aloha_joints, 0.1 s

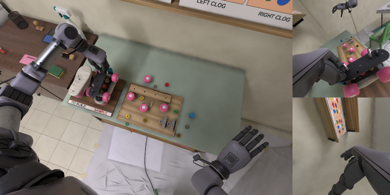R joints -26 1 136 124 21 -151, 444 -255 299, 75 -49 -44, 58 16 80, 96, tips 15 -12 123, 26 105 124, 5 106 125, -16 106 122, -40 102 103. L joints 8 54 94 90 -88 -63, 422 450 218, -7 -3 -100, -34 94 0, 2, tips 15 -38 124, 21 -56 126, 5 -55 125, -12 -43 56, -28 -40 51. Torso joints 602. Base. Head 33 69. Camera 207 30 869, 30 20 -93, 54 -84 0
[0.136, 0.947, 1.646, 1.576, -1.534, -1.095, 0.02, 0.015, -0.038, 0.124, 0.021, -0.056, 0.126, 0.005, -0.055, 0.125, -0.012, -0.043, 0.056, -0.028, -0.040, 0.051, -0.461, 0.010, 2.373, 2.156, 0.366, -2.634, 1.00, 0.015, -0.012, 0.123, 0.026, 0.105, 0.124, 0.005, 0.106, 0.125, -0.016, 0.106, 0.122, -0.040, 0.102, 0.103, 0.602, 0.000, 0.000, 0.000, 0.575, 1.201]

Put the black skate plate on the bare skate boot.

[0.179, 0.993, 1.458, 1.627, -1.593, -1.281, 0.00, 0.018, -0.062, 0.114, 0.020, -0.041, 0.120, 0.005, -0.043, 0.119, -0.012, -0.043, 0.056, -0.027, -0.040, 0.051, -0.461, 0.008, 2.373, 2.154, 0.366, -2.635, 1.00, 0.015, -0.012, 0.123, 0.026, 0.105, 0.124, 0.005, 0.106, 0.125, -0.016, 0.106, 0.122, -0.040, 0.102, 0.103, 0.602, 0.000, 0.000, 0.000, 0.572, 1.200]
